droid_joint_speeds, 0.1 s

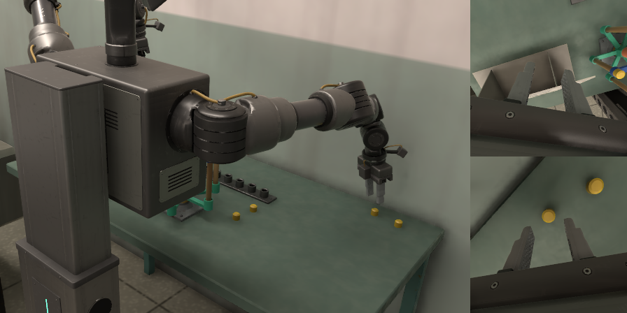R joints 92 17 -128 42 -59 17 -26, 720 -348 69, 18 -11 -98, -50 -86 1, 42. L joints 148 55 -128 121 -76 28 -57, 441 372 348, 15 -9 -98, -50 -87 0, 38. Torso joints 717. Base. Camera -628 -824 766, 73 55 -40, 62 -78 6

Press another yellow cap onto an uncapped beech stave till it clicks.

[-0.26, -0.21, -0.15, -0.54, 0.15, 0.23, -0.13, 0.62, -0.01, 0.00, -0.01, -0.02, 0.00, 0.00, -0.02, 0.66, 0.000, 0.000, 0.000, 0.00]
